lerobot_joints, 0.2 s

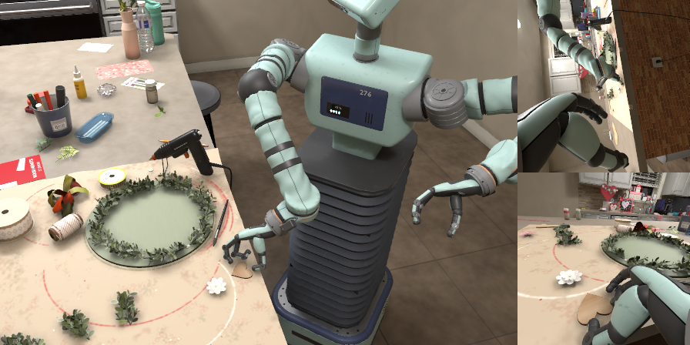R joints 115 13 -124 73 -130 88 -20, 625 -42 4, 64 10 -77, 15 -99 0, 29, tips 13 10 92, 13 68 92, 5 36 62. L joints 71 119 -73 133 -22 11 62, 449 311 156, 76 1 -65, -16 97 -18, 56, tips 12 -5 105, 18 -73 105, 4 -73 105. Torso joints 231. Camera 1257 348 823, -70 -39 -60, -49 87 1
{"right_j1.pos": 115.1, "right_j2.pos": 12.9, "right_j3.pos": -124.3, "right_j4.pos": 72.9, "right_j5.pos": -130.1, "right_j6.pos": 88.0, "right_j7.pos": -20.4, "right_grip.pos": 37, "right_thumb_x.pos": 13.1, "right_thumb_y.pos": 10.3, "right_thumb_z.pos": 91.9, "right_index_x.pos": 12.9, "right_index_y.pos": 68.5, "right_index_z.pos": 92.1, "right_middle_x.pos": 5.4, "right_middle_y.pos": 36.3, "right_middle_z.pos": 62.4, "left_j1.pos": 71.1, "left_j2.pos": 119.5, "left_j3.pos": -72.8, "left_j4.pos": 133.1, "left_j5.pos": -21.9, "left_j6.pos": 11.0, "left_j7.pos": 61.7, "left_grip.pos": 70, "left_thumb_x.pos": 12.4, "left_thumb_y.pos": -4.6, "left_thumb_z.pos": 104.8, "left_index_x.pos": 18.0, "left_index_y.pos": -73.5, "left_index_z.pos": 105.4, "left_middle_x.pos": 4.0, "left_middle_y.pos": -73.4, "left_middle_z.pos": 105.4, "t1.pos": 231.4}

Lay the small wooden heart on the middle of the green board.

{"right_j1.pos": 114.2, "right_j2.pos": 12.4, "right_j3.pos": -124.6, "right_j4.pos": 72.0, "right_j5.pos": -130.5, "right_j6.pos": 87.5, "right_j7.pos": -19.9, "right_grip.pos": 37, "right_thumb_x.pos": 13.0, "right_thumb_y.pos": 10.3, "right_thumb_z.pos": 90.6, "right_index_x.pos": 13.1, "right_index_y.pos": 68.5, "right_index_z.pos": 91.1, "right_middle_x.pos": 5.4, "right_middle_y.pos": 35.8, "right_middle_z.pos": 62.1, "left_j1.pos": 71.0, "left_j2.pos": 119.4, "left_j3.pos": -72.7, "left_j4.pos": 133.0, "left_j5.pos": -21.9, "left_j6.pos": 11.0, "left_j7.pos": 61.7, "left_grip.pos": 70, "left_thumb_x.pos": 12.3, "left_thumb_y.pos": -4.7, "left_thumb_z.pos": 104.8, "left_index_x.pos": 18.0, "left_index_y.pos": -73.3, "left_index_z.pos": 105.5, "left_middle_x.pos": 4.0, "left_middle_y.pos": -73.6, "left_middle_z.pos": 105.4, "t1.pos": 231.4}
